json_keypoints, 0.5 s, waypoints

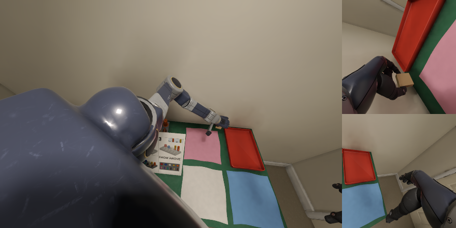R 461 -239 376, 0 0 -100, 100 0 0, 96, tips 15 -12 123, 21 106 124, 4 106 125, -13 107 122, -28 104 102. L 638 192 88, 42 27 -87, -54 84 -1, 21, tips 15 -22 125, 15 -72 126, 6 -45 62, -10 -43 56, -22 -42 51. Base. Head 52 52. Camera 81 59 801, 38 48 -79, 79 -62 0
{"right": {"points": [461.3, -239.5, 496.4, 403.0, -239.3, 376.5, 519.0, -239.3, 376.2], "thumb": [15.0, -12.0, 123.1], "index": [21.1, 105.6, 124.2], "middle": [4.0, 106.3, 125.3], "ring": [-12.5, 106.7, 121.6], "little": [-28.2, 104.4, 102.2]}, "left": {"points": [587.5, 159.9, 191.7, 626.7, 209.2, 87.5, 649.3, 174.4, 87.7], "thumb": [14.7, -22.1, 124.6], "index": [15.0, -71.9, 125.5], "middle": [6.1, -45.2, 62.5], "ring": [-9.9, -43.2, 55.5], "little": [-21.7, -41.7, 50.9]}, "base": [0.0, 0.0, 0.000], "head": [0.906, 0.909]}

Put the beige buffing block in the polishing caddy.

{"right": {"points": [461.2, -239.5, 496.4, 403.0, -239.4, 376.6, 519.0, -239.4, 376.3]}, "left": {"points": [535.6, 182.2, 202.7, 588.3, 210.4, 97.8, 595.5, 185.4, 97.9], "thumb": [16.2, -35.6, 121.3], "index": [17.1, -58.4, 122.4], "middle": [6.2, -45.2, 62.4], "ring": [-10.1, -43.5, 55.3], "little": [-21.3, -41.4, 51.3]}, "base": [-0.2, 0.2, 0.000]}
